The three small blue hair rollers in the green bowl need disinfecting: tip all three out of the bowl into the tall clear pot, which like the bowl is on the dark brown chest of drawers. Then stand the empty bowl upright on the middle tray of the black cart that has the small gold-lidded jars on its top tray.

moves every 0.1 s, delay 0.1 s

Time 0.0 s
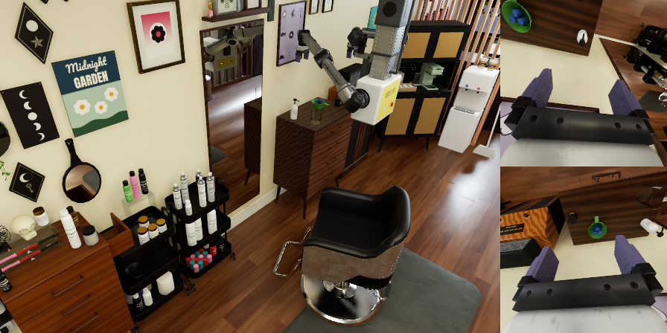C533 R699686942500600500434500425094e775649912 L594683902500600500434500425094e619659827

hold
B500496500
B500486500
B499472500
B499459500
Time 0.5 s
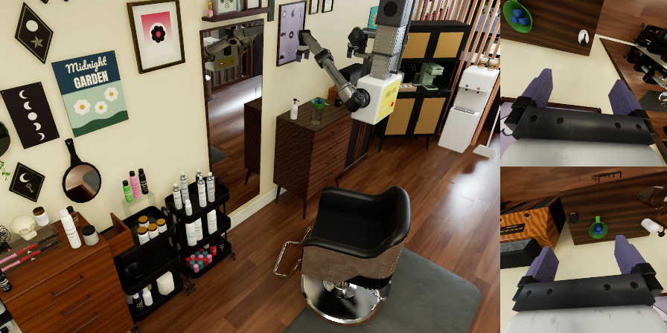C533 R701687945500600500434500425094e776649914 L596683905500600500434500425094e620659829

B499449500
B498443500
B498440501
B499441501
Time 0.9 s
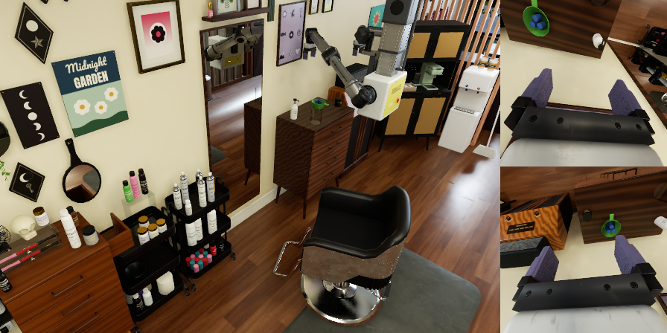C533 R718687962500600500434500425094e791649929 L613683922500600500434500425094e635659845

B499444500
B499451500
B499462500
B499474500
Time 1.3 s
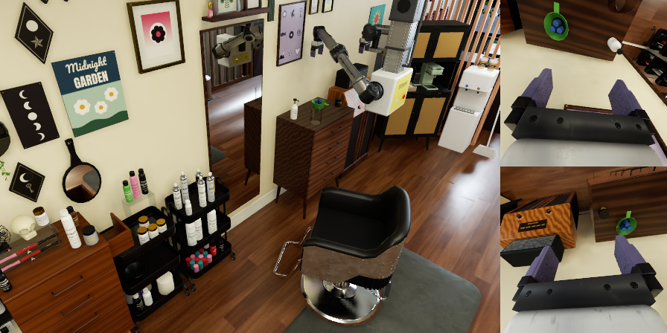C533 R734686980500600500434500425094e807649948 L629684939500600500434500425094e652659863

B500488500
hold
hold
hold
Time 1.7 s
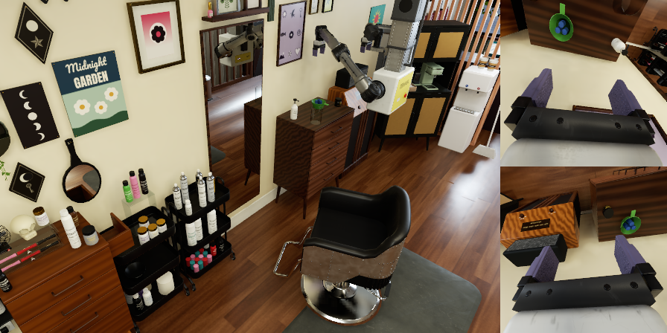C533 R736687983500600500434500425094e812649953 L631683942500600500434500425094e656659868

hold
hold
hold
L501504500499503499466
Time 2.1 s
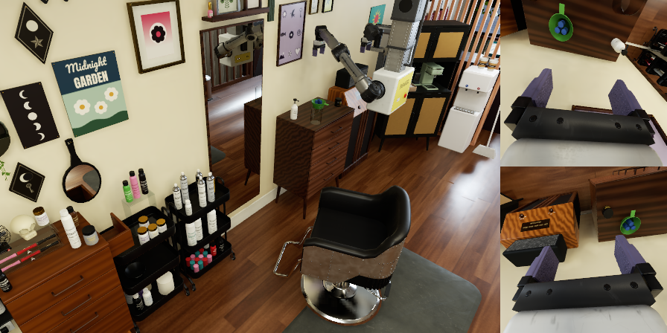C533 R736686983500600500434500425094e812649953 L632683942500600500434500425094e656659868

L503508500498507499500
L506513501497513498500e494508502
L507518501496518497500e492514504
L509525501494524496500e494516507
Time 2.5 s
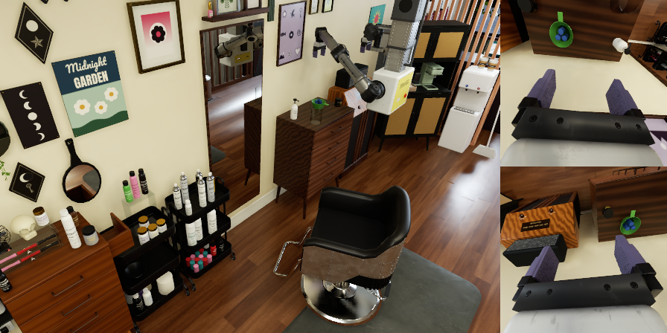C533 R736686983500600500434500425094e812649953 L633688943502600496424499435080e655661868

L511529501492529496500
L512532501491531497500
L512533501491532497500
L511534501490533498500
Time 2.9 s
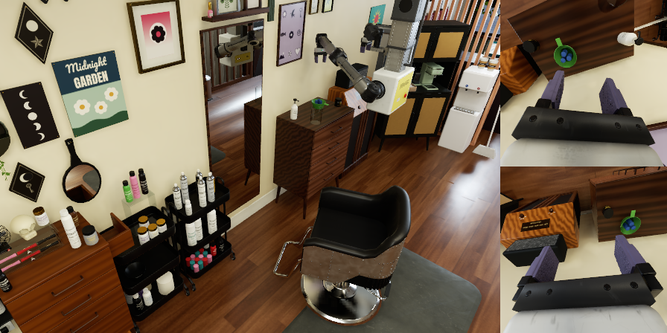C533 R736686983500600500434500425094e812649953 L639703943503598481402499480060e654670873

L511534501490533500500e507513511
L511533501490533501500e508510509
L510532502490533502500e508510508
L510533503491533503500e507509507
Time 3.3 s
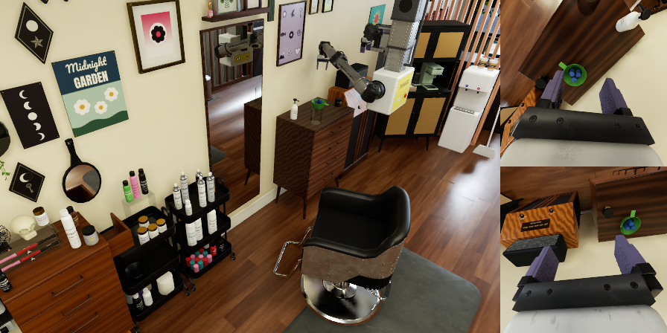C533 R736686983500600500434500425094e812649953 L643716944491595469403499525060e656674876

L509533503492533504500e504507505
L509533503492533506500e504505504
L509532503493532507500e504503504
L509533504493532508500e502506503
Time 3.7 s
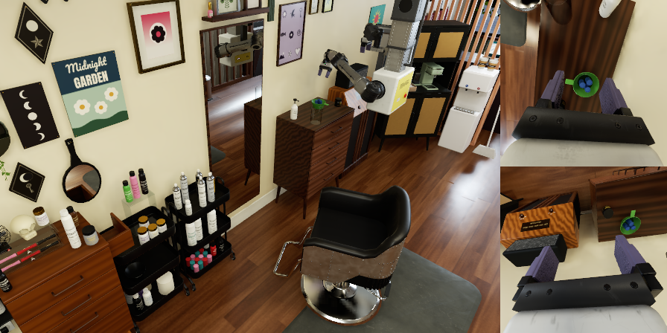C533 R736686983500600500434500425094e812649953 L647730945467589467428499569060e659678879

L509533505494533508500e497510502
L510533506496533508500e492513500
L510532506497533509500e489516499
L510533506498533510500e489517499
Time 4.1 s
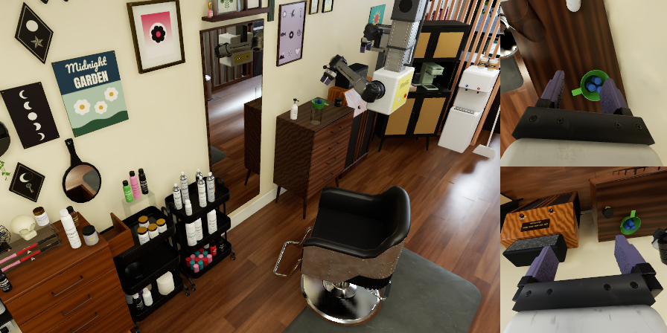C533 R736687983500600500434500425094e812649953 L651745947444581483470499595060e658682880

L510532507500533510500e487519498
L511532508501533509500e489518499
L512532508502532509500e488519497
L511531508503531509500e486524496
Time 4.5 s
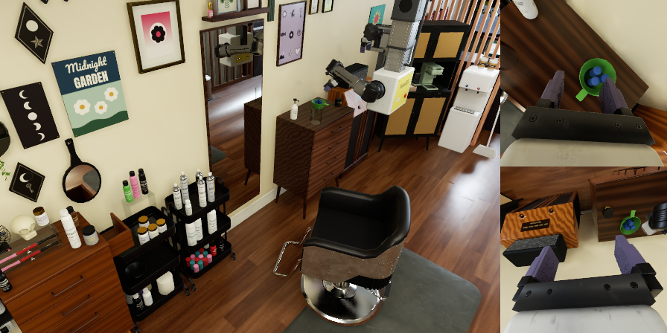C533 R736686983500600500434500425094e812649953 L656759951431571515520499598060e653690879

L511530507503530509500e486525495
L510525506504526507500
L509519505503521505500e491515496
L507514504502515504500e491515495
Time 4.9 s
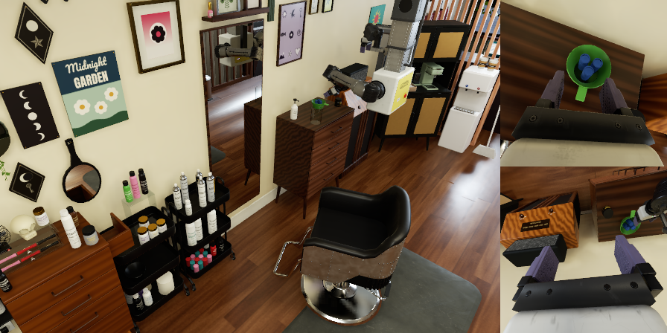C533 R736686983500600500434500425094e812649953 L661771954437562547559500581060e648699878

L504510502502509502500e493513496
L502505501501504501500
hold
hold
